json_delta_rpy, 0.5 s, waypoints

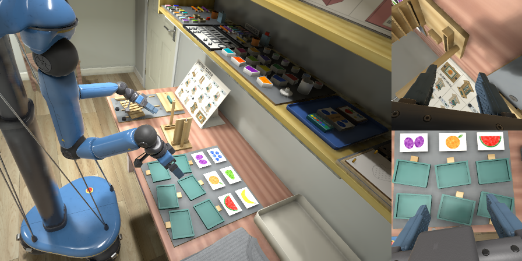R 420 -380 209, 53 0 -85, 19 -98 12, 94. L 500 148 86, 76 -44 -48, 6 78 -63, 63. Base. Camera 133 -960 954, 40 66 -64, 91 -39 17

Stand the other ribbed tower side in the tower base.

{"right": {"position": {"x": 0.1, "y": 0.0, "z": 0.0}}, "left": {"position": {"x": -18.4, "y": 117.2, "z": -0.5}, "rotation": {"roll": 34.4, "pitch": -2.3, "yaw": -0.4}}}
